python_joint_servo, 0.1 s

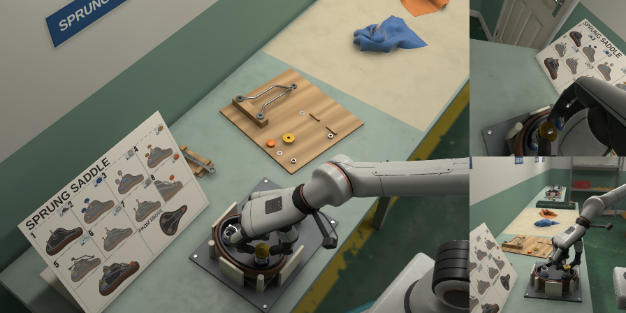R joints -25 -20 136 15 33 -43, 426 238 107, 3 3 -100, 74 67 4, 17, tips 25 40 154, 25 92 157, 9 64 89, -15 61 80, -31 59 72. Torso joints 371. Base. Camera 9 748 1256, 44 -45 -77, -72 -70 -1
arm.servo_j([-0.428, -0.351, 2.375, 0.270, 0.571, -0.754])
arm.gripper.move(0.017)
arm.move_thumb(0.025, 0.040, 0.154)
arm.move_index(0.025, 0.092, 0.157)
arm.move_middle(0.009, 0.064, 0.089)
arm.move_ring(-0.015, 0.061, 0.080)
arm.move_little(-0.031, 0.059, 0.072)
torso.move(0.371)
base.move(0.000, 0.000, 0.000)

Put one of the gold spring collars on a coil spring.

arm.servo_j([-0.427, -0.343, 2.381, 0.286, 0.555, -0.764])
arm.gripper.move(0.002)
arm.move_thumb(0.026, 0.046, 0.152)
arm.move_index(0.025, 0.086, 0.155)
arm.move_little(-0.030, 0.059, 0.072)
